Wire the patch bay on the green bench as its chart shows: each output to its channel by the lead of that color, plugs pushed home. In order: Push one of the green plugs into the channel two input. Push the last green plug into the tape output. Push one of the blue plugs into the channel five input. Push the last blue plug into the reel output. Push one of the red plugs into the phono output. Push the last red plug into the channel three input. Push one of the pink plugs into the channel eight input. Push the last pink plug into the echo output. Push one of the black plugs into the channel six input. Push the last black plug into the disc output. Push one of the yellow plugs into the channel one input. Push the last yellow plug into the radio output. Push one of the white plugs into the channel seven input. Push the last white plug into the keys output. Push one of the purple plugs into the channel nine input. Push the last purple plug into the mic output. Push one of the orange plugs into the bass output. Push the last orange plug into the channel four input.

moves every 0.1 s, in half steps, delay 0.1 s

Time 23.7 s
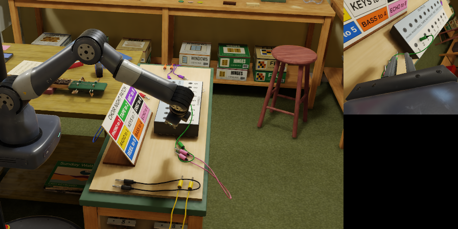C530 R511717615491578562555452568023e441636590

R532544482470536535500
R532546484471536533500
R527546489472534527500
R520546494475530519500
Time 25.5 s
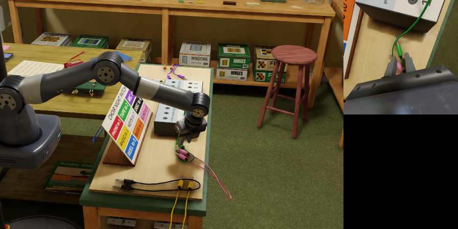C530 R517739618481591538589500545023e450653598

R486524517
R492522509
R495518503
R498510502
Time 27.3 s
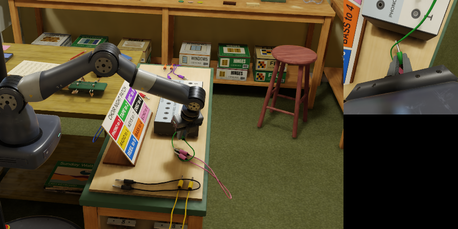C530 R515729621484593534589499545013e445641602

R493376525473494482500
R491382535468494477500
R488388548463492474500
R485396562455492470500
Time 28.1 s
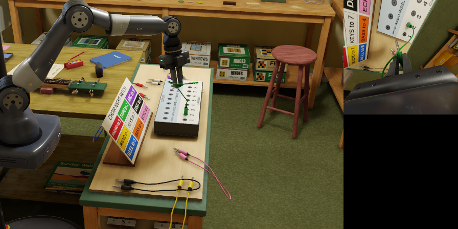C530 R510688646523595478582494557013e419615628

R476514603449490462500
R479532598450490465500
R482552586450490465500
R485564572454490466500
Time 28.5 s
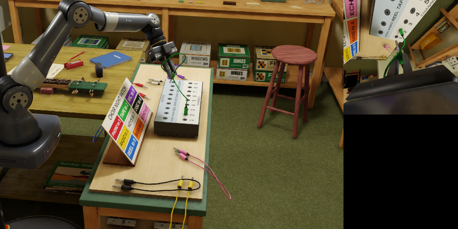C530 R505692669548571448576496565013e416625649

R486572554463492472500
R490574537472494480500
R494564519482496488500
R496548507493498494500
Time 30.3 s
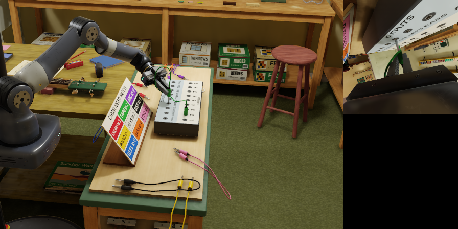C530 R502717680563543435572499570013e419645664

R498508498
R498508498
R498506500
R498504500
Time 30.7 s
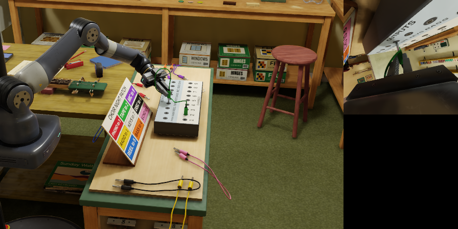C530 R502720679563543435572499570013e419646665

hold
hold
R498508498
R498516498
R498520498
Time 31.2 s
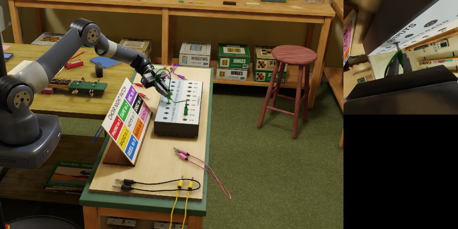C530 R502720679563543435572499570013e420647665

R498524500
R498528500
R498530498
R498536498
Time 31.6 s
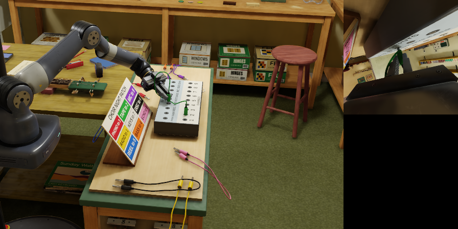C530 R502724679564541435572499569013e420650666

R500536498
R500534498
R500536498
R500538498
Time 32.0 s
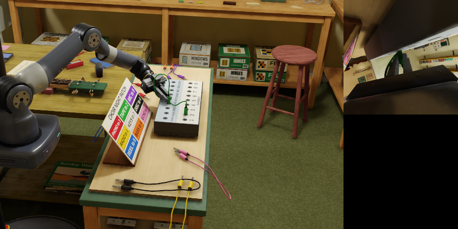C530 R502726679564539434572498569013e421652667

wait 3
R500538498
R500540498
R500542498
hold
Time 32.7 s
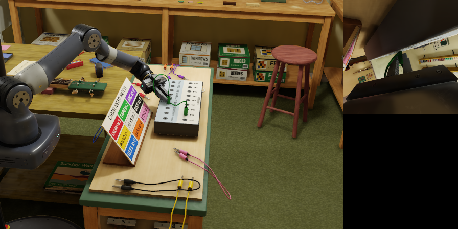C530 R502726680564539434572498569013e421653667

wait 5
R498532498
R498522498
R498512498
R498502498
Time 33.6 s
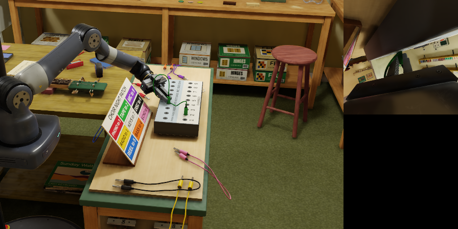C530 R502726679564540434572498569013e420651666

R498500498
hold
hold
R498500500502500502511
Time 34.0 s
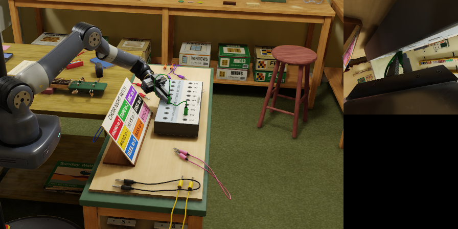C530 R502726679564542435572499570013e420650666

hold
hold
hold
hold
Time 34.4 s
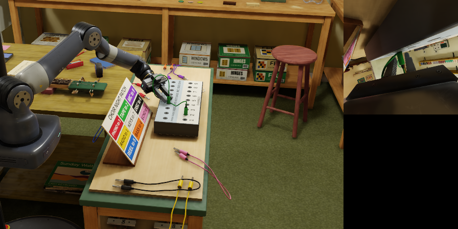C530 R502726680563542435572499570024e420650666

hold
hold
R491492506500500500497
R480482516
R464466535
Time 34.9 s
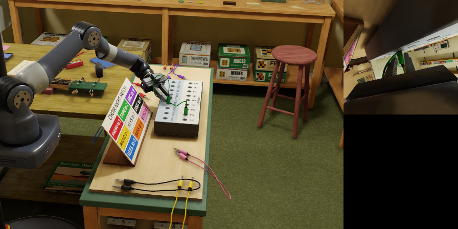C530 R501725681563543435572499570021e420650666

R449452548502500500500
R441438555508506500500
R447432548514514501500
R470448524526528503500
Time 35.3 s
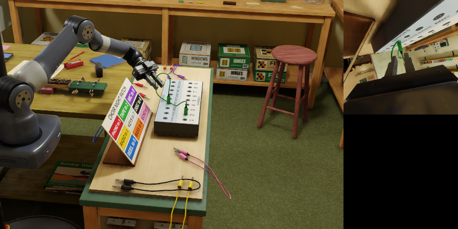C530 R489712693560547435575495566021e412644669

R495472497538538504500
R511490478544542505500
R514496472544544505500
R516498471544544505500
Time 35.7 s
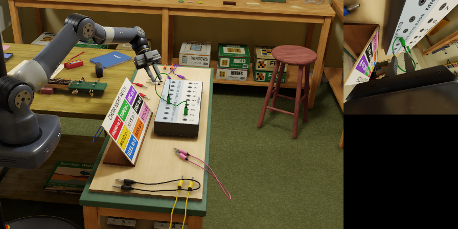C530 R490708690538568437591483537021e416642665

R518498471544544503500
R519496469544542503500
R519496467544542505500
R517496469544542505500
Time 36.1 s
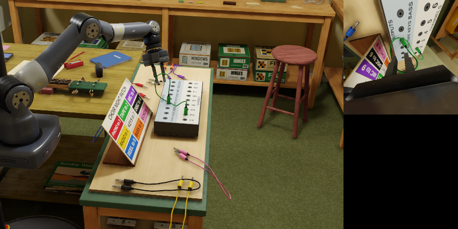C530 R494708684517587455598480499021e423638655

R516498471544542505500
R514500474544542503500
R513504476542542503500
R510514480538538504500
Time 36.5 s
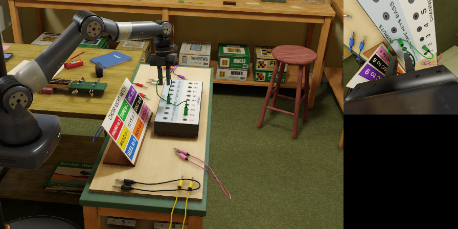C530 R498708679505597478594488467021e426633646

R510526484534532503500
R504536489522520503500
R501538494512510503500
R498530498506504501500
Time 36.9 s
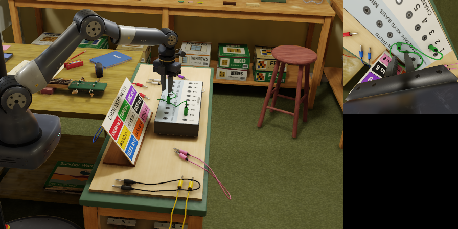C530 R500715677500600499585500447021e429630638

R499514496
hold
hold
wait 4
R498508500
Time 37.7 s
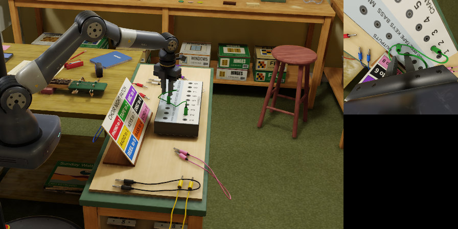C530 R500717676500600500585500447021e430631638

R496518499
R496528499
R498532502
R498534502
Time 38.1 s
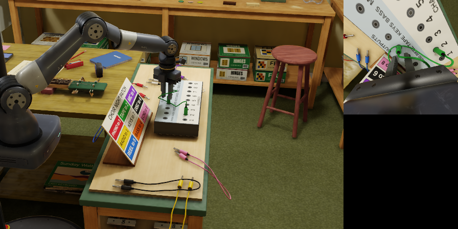C530 R500723677500600500585500447021e431633638

R498532500
R498524500
R496518499
R498510500
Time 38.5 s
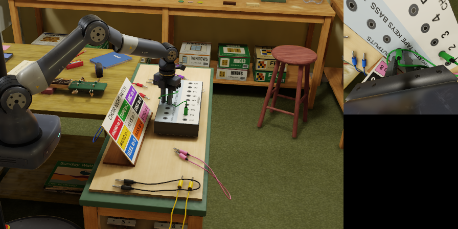C530 R500729677500600500585500447021e432635639

R498504500
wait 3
R498502498
R498502500
R500502502
R503502507
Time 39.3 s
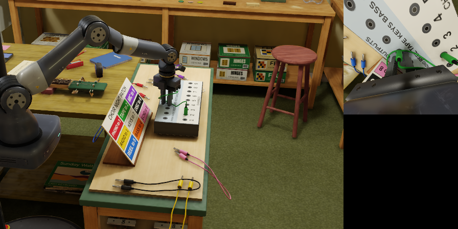C530 R500730677500600500585500447021e433636640

R506502511
R507502514
R509502516
R511502517
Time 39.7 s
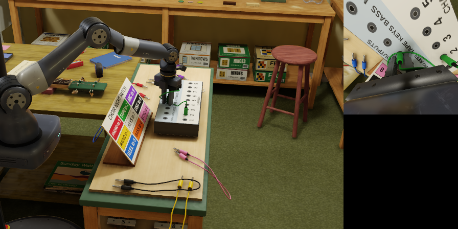C530 R501730679499600499585500447021e434639641

R510502519
R512502521
R514502521
R509502514
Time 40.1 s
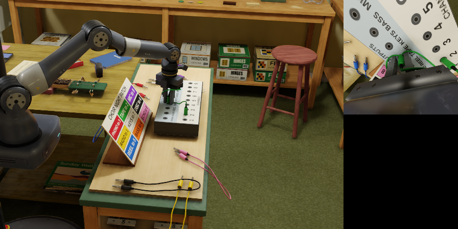C530 R502730682499600499585500447021e435642642

hold
hold
R503502505
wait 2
R502498502
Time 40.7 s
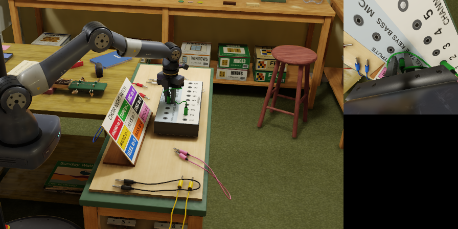C530 R503730683499600500585501447021e435642643

R500492500
R494486491
R487482483
R491486486
R495492493
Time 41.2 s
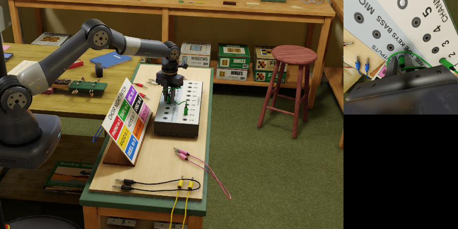C530 R502728681500600500585500447021e433638641

hold
hold
R498498498500500500490
R498498498500500500490
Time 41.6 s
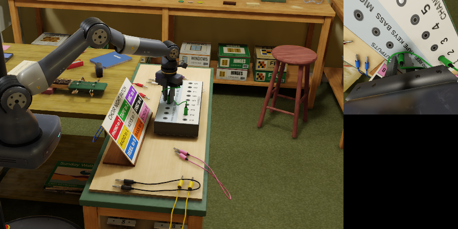C530 R502727680500600500585500447021e433638641

R498498500500500500483
hold
hold
hold
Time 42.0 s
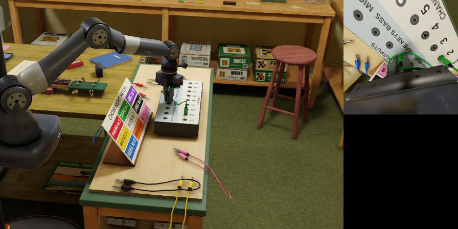C530 R502727680500600500585500447014e433638641

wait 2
R498508498
R498516498
R498524498
R498530498
R498532498
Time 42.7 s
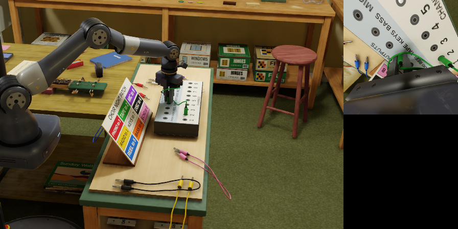C530 R502728680500600500585500447014e434639641

R498530498
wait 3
R498520500
R498512498
R498502498
